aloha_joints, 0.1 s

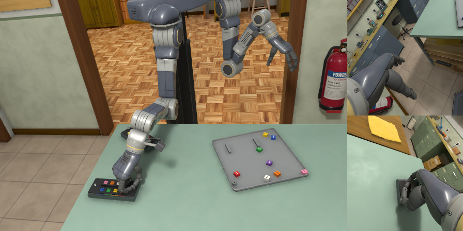R joints 66 27 -7 85 -15 -79 30, 286 -662 23, 0 0 -100, 0 -100 0, 2, tips 19 34 106, 18 59 109, 7 44 64, -10 41 57, -21 40 52. L joints -23 11 26 138 -3 -111 -6, 371 200 138, 0 0 -100, -100 0 0, 96, tips 15 12 123, 21 -106 124, 4 -106 125, -13 -107 122, -28 -104 102. Torso joints 558. Base. Camera 940 -1014 775, -62 56 -55, 72 68 -12
[-0.402, 0.200, 0.459, 2.403, -0.046, -1.937, -0.110, 1.00, 0.015, 0.012, 0.123, 0.021, -0.106, 0.124, 0.004, -0.106, 0.125, -0.013, -0.107, 0.122, -0.028, -0.104, 0.102, 1.146, 0.463, -0.119, 1.490, -0.270, -1.385, 0.520, 0.02, 0.019, 0.034, 0.106, 0.018, 0.059, 0.109, 0.007, 0.044, 0.064, -0.010, 0.041, 0.057, -0.021, 0.040, 0.052, 0.558, 0.000, 0.000, 0.000]

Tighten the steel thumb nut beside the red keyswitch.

[-0.402, 0.202, 0.459, 2.403, -0.047, -1.939, -0.110, 1.00, 0.015, 0.012, 0.123, 0.021, -0.106, 0.124, 0.004, -0.106, 0.125, -0.013, -0.107, 0.122, -0.028, -0.104, 0.102, 1.065, 0.520, -0.117, 1.409, -0.442, -1.506, 0.851, 0.00, 0.020, 0.051, 0.097, 0.022, 0.041, 0.097, 0.007, 0.045, 0.062, -0.010, 0.041, 0.057, -0.021, 0.040, 0.052, 0.558, 0.000, 0.000, 0.000]
